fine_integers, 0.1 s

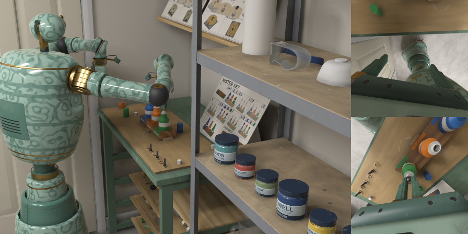R 411 -403 169, 1 1 -100, 95 31 1, 11. L 327 -94 231, 0 0 -100, -76 -64 0, 110. Base. Camera -1301 -1531 873, 80 49 -35, 53 -85 0
41073,-40346,16850,18437,25412,235,1116,32662,-9427,23085,28483,-13251,-35,11000,0,0,0

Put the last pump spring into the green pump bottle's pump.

40982,-40338,16396,18439,25405,234,710,32655,-9425,23085,28483,-13250,-37,11000,0,-4,0
